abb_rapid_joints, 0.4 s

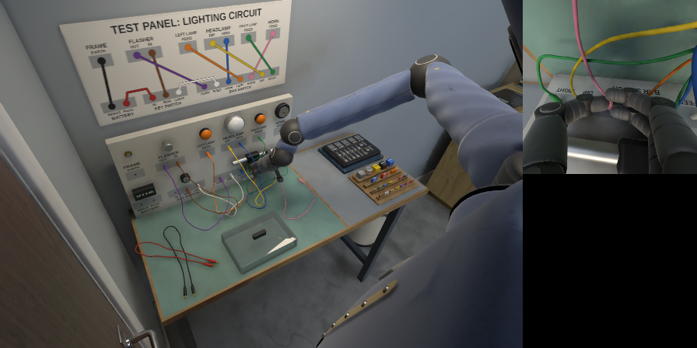R joints 84 51 -114 105 -43 -49 53, 848 -369 67, 63 -20 -75, 22 97 -8, 0, tips 0 -12 159, 15 2 159, -15 12 163. Torso joints 867. Base. Camera 110 247 912, 57 -47 -68, -62 -79 3
MoveAbsJ [83.7,50.8,-114.3,105.5,-43.1,-49.4,53.0], vmax, fine, tool0;
g_MoveTo 0.0;
Set_thumb [0.0,-12.0,159.5];
Set_index [15.2,1.8,159.4];
Set_middle [-15.2,12.1,162.5];
Set_torso [866.8];
Set_base [0.0,0.0,0.0];

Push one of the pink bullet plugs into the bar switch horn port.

MoveAbsJ [83.4,50.5,-113.8,105.2,-43.7,-50.3,54.0], vmax, fine, tool0;
Set_thumb [0.0,14.3,138.5];
Set_index [15.2,-17.8,145.6];
Set_middle [-15.2,-12.3,145.2];
